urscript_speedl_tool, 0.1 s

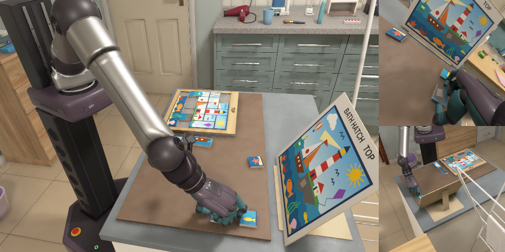R 45 568 402, 0 100 0, 97 0 -22, 30, tips 16 16 108, 16 78 108, 7 43 74, -10 40 66, -21 39 60. Camera 579, -3 58 81, 100 5 0

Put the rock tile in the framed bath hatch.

speedl(in_tool([0.000, 0.000, 0.000, 0.00, 0.00, 0.00]), a=5)
rq_move(191)
set_thumb([-0.003, 0.029, -0.003])
set_index([-0.008, -0.016, 0.000])
set_middle([0.000, 0.000, 0.000])
set_ring([0.000, 0.000, 0.000])
set_little([0.000, 0.000, 0.000])
